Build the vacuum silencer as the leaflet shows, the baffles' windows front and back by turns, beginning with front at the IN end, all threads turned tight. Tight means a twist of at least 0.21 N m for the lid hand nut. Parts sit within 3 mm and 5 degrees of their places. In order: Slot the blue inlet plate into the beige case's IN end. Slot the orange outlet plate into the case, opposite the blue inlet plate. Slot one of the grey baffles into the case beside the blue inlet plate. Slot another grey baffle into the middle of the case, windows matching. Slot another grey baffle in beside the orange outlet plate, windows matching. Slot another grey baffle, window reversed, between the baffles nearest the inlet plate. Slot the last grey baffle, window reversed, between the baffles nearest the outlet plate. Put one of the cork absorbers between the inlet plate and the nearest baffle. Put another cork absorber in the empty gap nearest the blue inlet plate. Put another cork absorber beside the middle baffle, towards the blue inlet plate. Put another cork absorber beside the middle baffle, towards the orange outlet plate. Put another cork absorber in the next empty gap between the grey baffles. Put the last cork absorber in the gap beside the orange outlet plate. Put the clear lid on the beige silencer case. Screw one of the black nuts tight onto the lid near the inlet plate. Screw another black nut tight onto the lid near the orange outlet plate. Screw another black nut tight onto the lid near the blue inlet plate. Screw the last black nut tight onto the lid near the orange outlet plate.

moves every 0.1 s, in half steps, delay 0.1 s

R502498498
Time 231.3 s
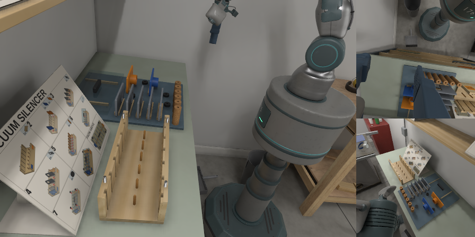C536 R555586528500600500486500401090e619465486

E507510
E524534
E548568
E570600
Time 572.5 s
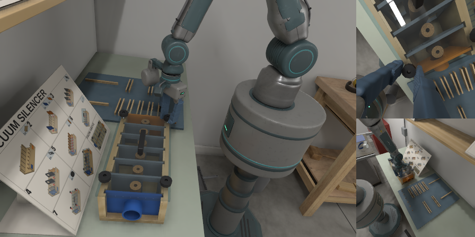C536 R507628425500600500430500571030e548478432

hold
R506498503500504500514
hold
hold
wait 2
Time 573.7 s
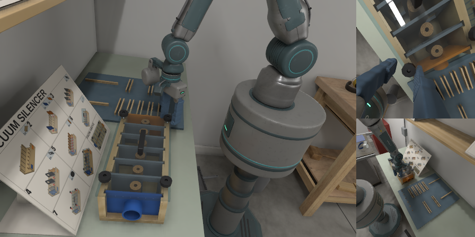C536 R507627426500600500431499572044e548477433

R501422504
R506400503
R513394501
R517408500
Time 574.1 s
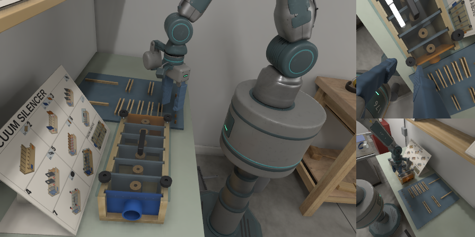C536 R508610426499600500431499572044e561470435

R517430500
R511458500
R506478500
R504492501
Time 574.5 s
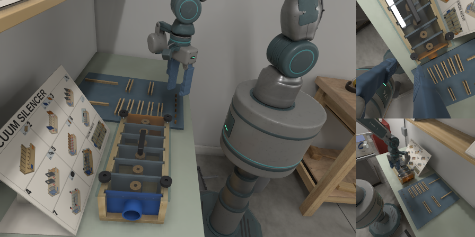C536 R510598426499600500431499572044e574464437

R503496500
hold
hold
hold
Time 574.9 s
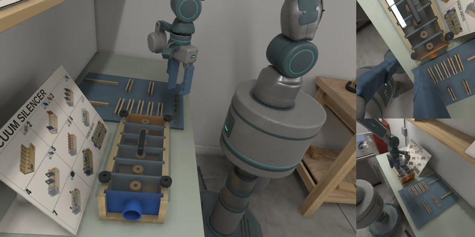C536 R510597426500600500431500572044e575464437

hold
hold
hold
hold
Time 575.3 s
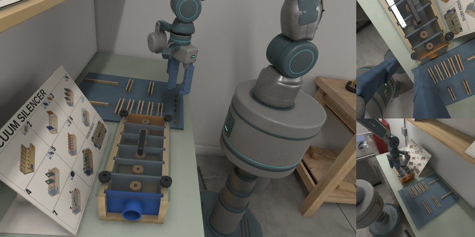C536 R510597426500600500431500572044e575464437

done
